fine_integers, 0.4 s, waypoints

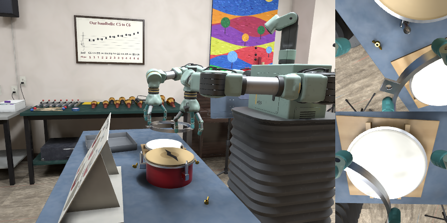R 529 -381 182, 0 0 -100, -47 -88 0, 104, tips 0 -60 147, 52 30 147, -50 35 147. L 389 -160 181, 0 0 -100, 100 4 0, 108, tips 0 62 147, 53 -31 147, -51 -35 147. Base. Camera 721 866 462, -21 -96 -18, -98 21 2
52854,-38120,18171,30447,-7650,66,10448,0,-5955,14737,5222,3029,14728,-4967,3508,14676,38950,-16030,18123,-21803,-22583,-21,10759,0,6155,14699,5349,-3064,14721,-5117,-3533,14654,0,0,0

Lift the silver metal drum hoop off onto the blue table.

52753,-37916,18176,30511,-7630,-38,10371,0,-6101,14727,5183,3019,14732,-5128,2979,14706,39137,-16267,18208,-21907,-22557,0,10616,0,6148,14700,5321,-3038,14725,-5218,-3031,14712,-96,-10076,-12
